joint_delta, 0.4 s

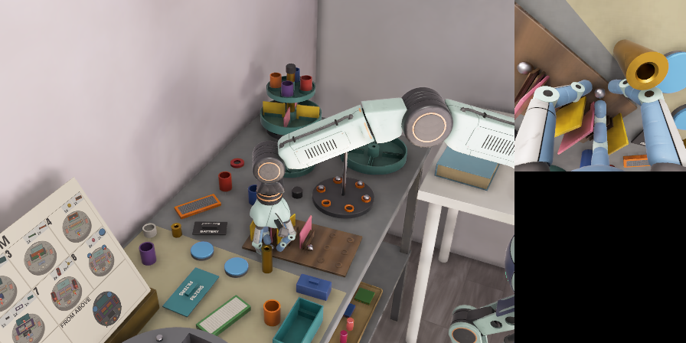R joints -20 54 50 -4 66 11, 610 226 23, 0 0 -100, 99 17 0, 27, tips 0 -21 146, 18 10 147, -19 11 146. Torso joints 222. Base. Camera 232 1248 1025, 30 -76 -58, -94 -35 -3

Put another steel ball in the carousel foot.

R500499501500500500491t500504500i496498500m504497500
